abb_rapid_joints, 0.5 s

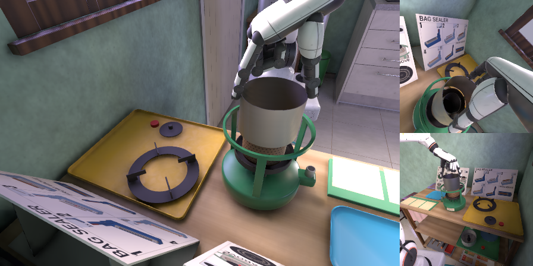R joints -7 9 80 -73 110 53, 598 -68 289, -1 0 -100, 13 -99 0, 90, tips 22 -9 177, 22 140 179, 9 64 89, -15 61 80, -31 60 72. Torso joints 395. Base. Camera 1012 -121 527, -73 -19 -65, -19 98 -6
MoveAbsJ [-6.9,9.1,80.2,-72.6,110.5,53.4], vmax, fine, tool0;
g_MoveTo 90.0;
Set_thumb [21.6,-9.4,177.1];
Set_index [21.9,139.8,178.5];
Set_middle [8.8,63.9,89.1];
Set_ring [-14.7,60.8,79.7];
Set_little [-31.4,59.5,72.5];
Set_torso [394.6];
Set_base [0.0,0.0,0.0];

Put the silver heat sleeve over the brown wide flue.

MoveAbsJ [-6.9,8.9,90.5,-67.8,99.5,64.6], vmax, fine, tool0;
g_MoveTo 75.2;
Set_thumb [22.2,9.3,180.8];
Set_index [21.5,122.1,181.4];
Set_middle [8.9,64.0,89.0];
Set_ring [-15.0,61.3,79.5];
Set_little [-30.8,59.5,72.4];
Set_base [-0.1,0.0,0.0];
